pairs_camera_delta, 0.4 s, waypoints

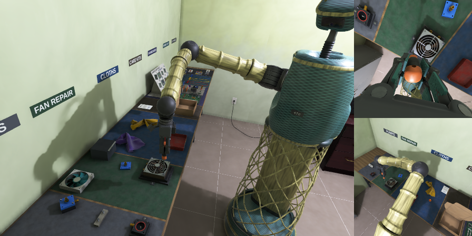R -61 149 1009, -6 88 48, -1 -48 88, 30. Base. Camera 858, 6 -87 -48

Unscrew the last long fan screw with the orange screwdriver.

position x=-1 y=+1 z=-2 rotation rx=-2.9 ry=+42.2 rz=+23.1 grip=-30 | base forward=+0 left=+0 turn_left=+0.0
